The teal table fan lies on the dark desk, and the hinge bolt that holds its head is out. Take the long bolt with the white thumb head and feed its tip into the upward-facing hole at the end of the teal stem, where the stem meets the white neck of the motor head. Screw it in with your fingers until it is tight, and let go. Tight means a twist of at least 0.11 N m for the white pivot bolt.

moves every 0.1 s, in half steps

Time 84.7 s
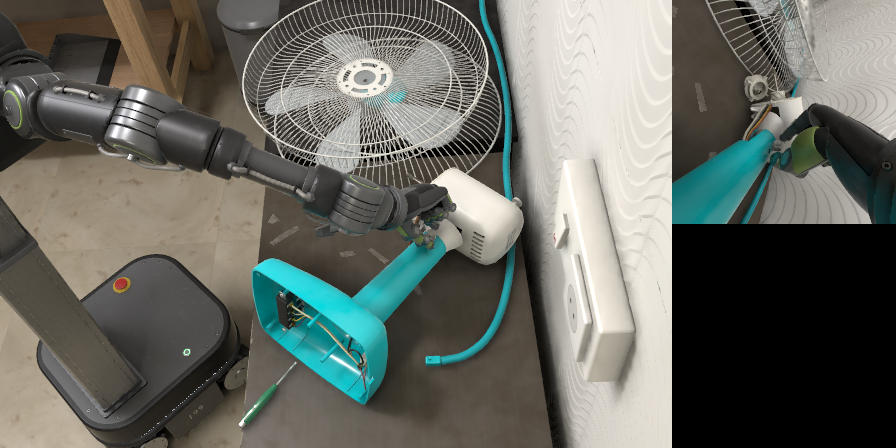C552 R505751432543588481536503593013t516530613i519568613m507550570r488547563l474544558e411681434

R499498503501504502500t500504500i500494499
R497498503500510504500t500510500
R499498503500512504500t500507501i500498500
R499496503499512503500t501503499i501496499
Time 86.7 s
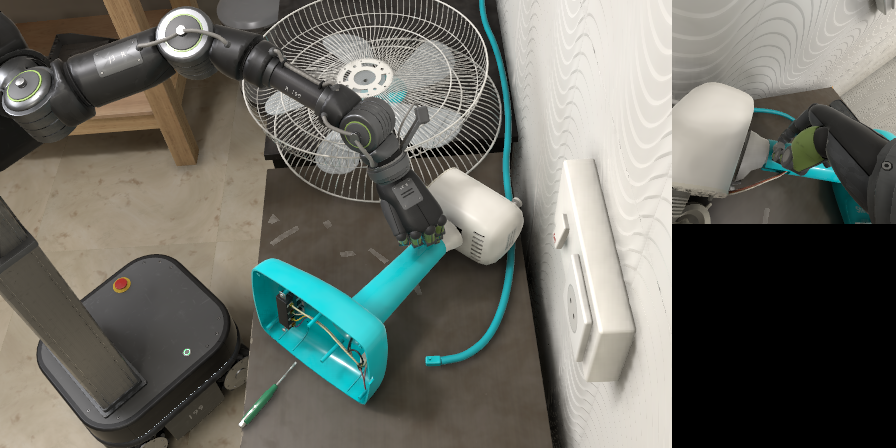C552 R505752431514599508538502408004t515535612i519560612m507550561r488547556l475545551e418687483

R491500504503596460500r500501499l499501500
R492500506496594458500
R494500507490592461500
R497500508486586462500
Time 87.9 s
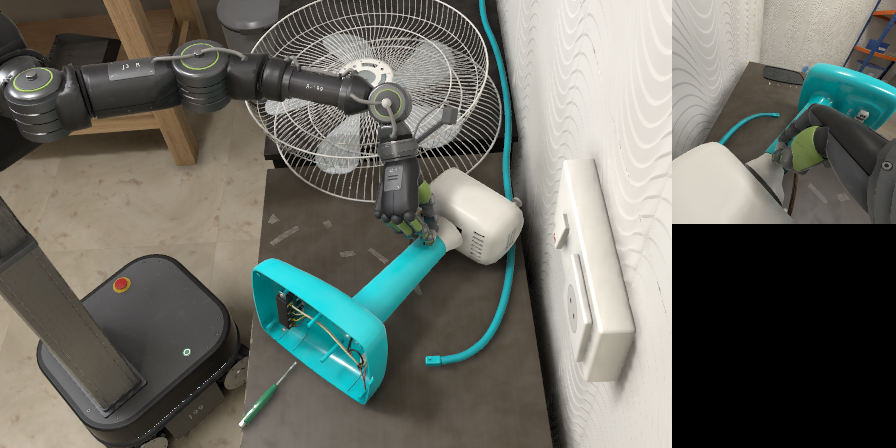C552 R505752432542589480463497407006t515534613i519562612m507550561r488548555l473546551e419704483

R500494494513436525500t500498500i500501500
R502492495509422531500t500498500i499503501
R504492494507408538500t501495500i499509501m500500502r500500501l500500501
R505492496500402541500t501495500i499510501m500499505r500500503l500499504
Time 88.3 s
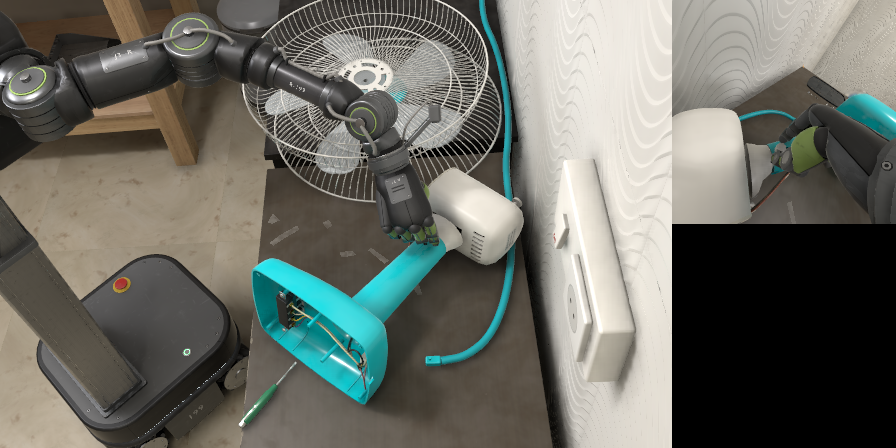C552 R505751431523597506519501402012t515530613i519567613m507550562r488548556l473546552e418695488

R503494497495398541500t501497501i499507501m500499506r500499503l500499503
R504496500489398537500t500500501i499502500m500500506r500499506l501499504
R503496503485398532500m499501505
R504496505480396526500i500499500r500499504l501499503
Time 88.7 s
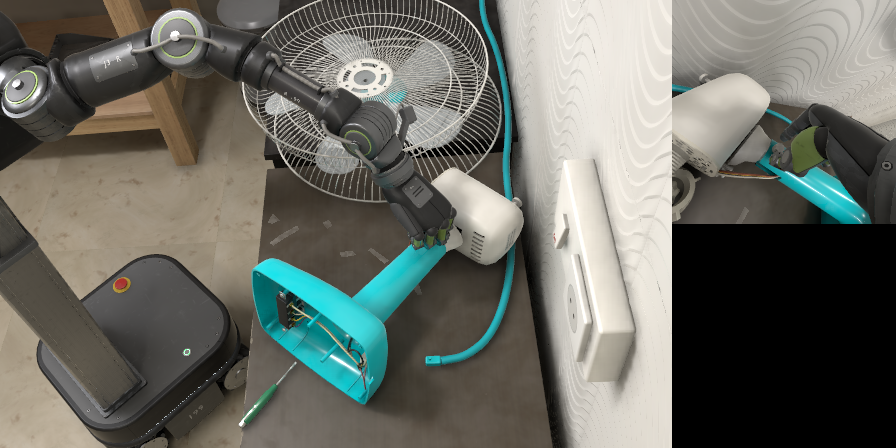C552 R506751431496600505573506431015t516529614i518569613m507550569r488546561l474544556e419683478

R500498506476396521500r500500502
R500498506475394513500m500500501
R499498507473392509500r500500501l500500501
R495498504474394500500e487470427
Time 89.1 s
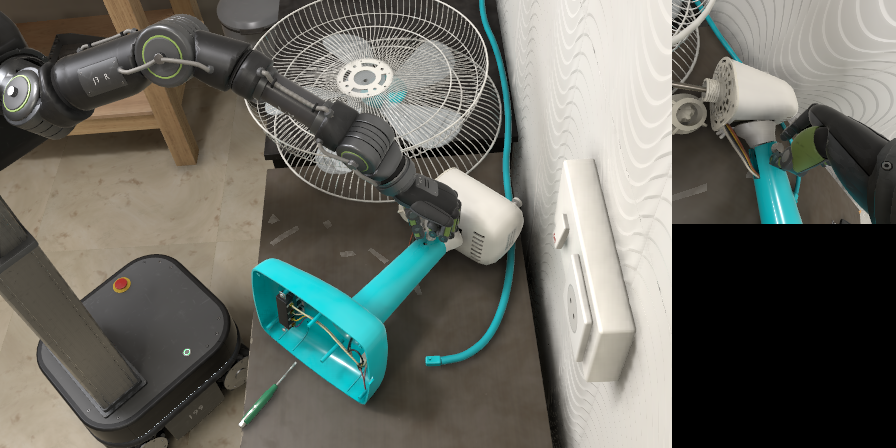C552 R506751432492597479599510506015t516529614i518570613m506550571r488546563l474544558e418675465

R493498505476394495500
R491500504478394488500
R490500502482392482500
R489502500486392478500
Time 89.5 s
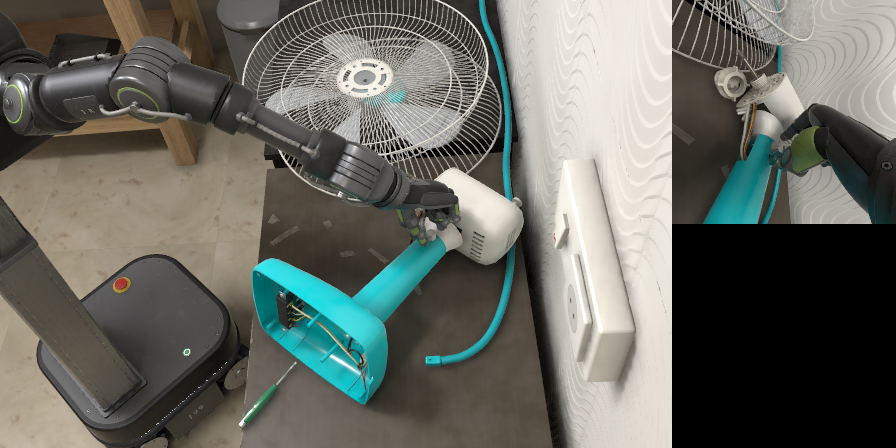C552 R506751433522593470571506570015t516529614i518570613m506550571r488546564l474544558e413672447

R489502500492400475500
R493502499496430480500
R495500498498466490500
hold
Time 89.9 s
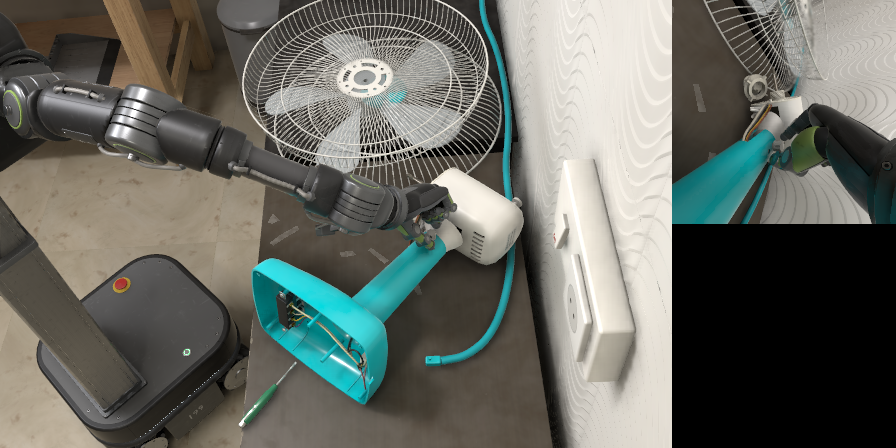C552 R505752432543588481536503593015t516529614i518570613m506550571r488546564l474544558e411681435

R496498502500498500500
R496498502
hold
hold
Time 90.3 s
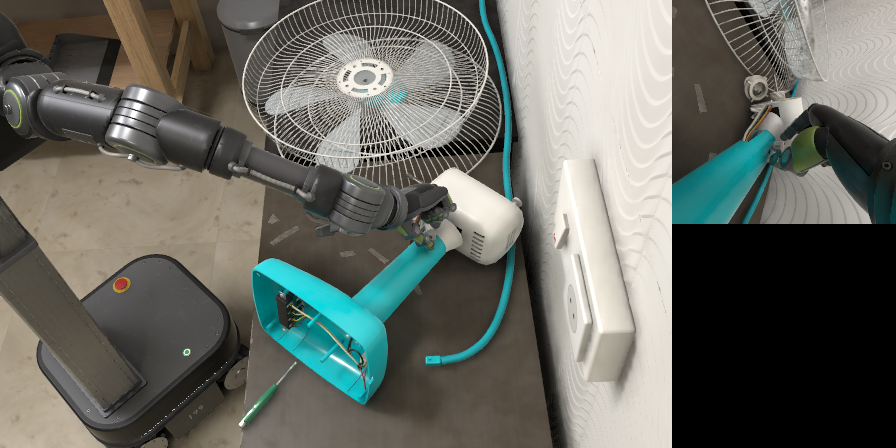C552 R505752432543589481536503593015t516529614i518570613m506550571r488546564l474544558e411681435

R499498503499504503500t501507500i501495500
R497498503499510503500
R499496503499512503500t500507500
R499496503501512502500t500506500i500498500
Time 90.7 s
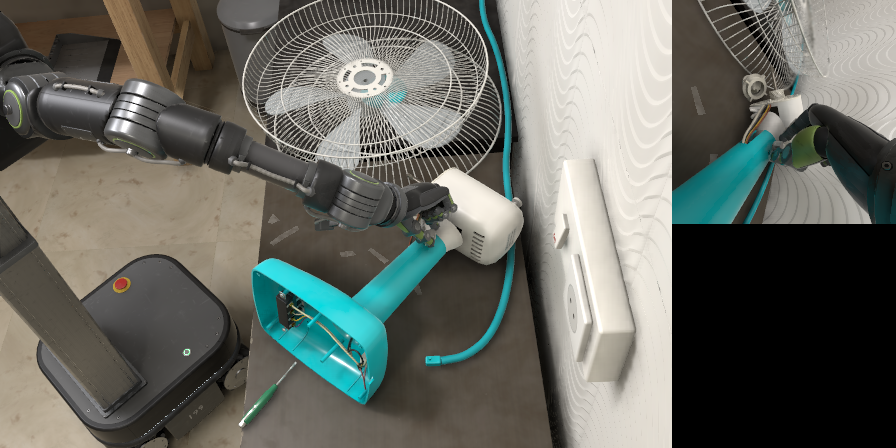C552 R505751432540589478542504591007t516535614i519566613m506550571r488546564l474544558e411679435

R499498503502514504500t500503499i500498500
R499498503500518506500t500502499i500497500
R502498504503546512500t500503499i500499500
R503498503506578519500t501509498i501497500m500500499
